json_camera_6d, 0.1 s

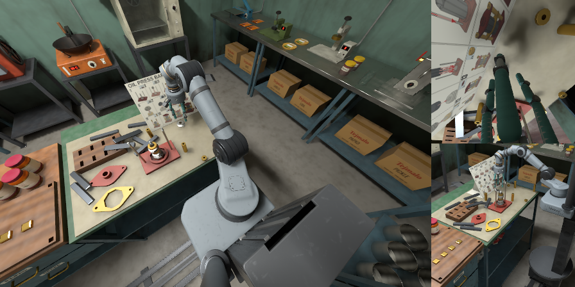R -217 -178 925, 0 56 83, 98 -17 11, 68. Base. Camera 746, 0 -55 -83
{"arm": {"position": [-0.217, -0.178, 0.925], "rotation": [-0.206, -0.814, 0.544, 0.979, -0.171, 0.114], "gripper": 0.068}, "base": [0.000, 0.000, 0.000]}

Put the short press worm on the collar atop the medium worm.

{"arm": {"position": [-0.214, -0.177, 0.933], "rotation": [-0.208, -0.816, 0.539, 0.978, -0.174, 0.114], "gripper": 0.068}, "base": [0.000, 0.000, 0.000]}
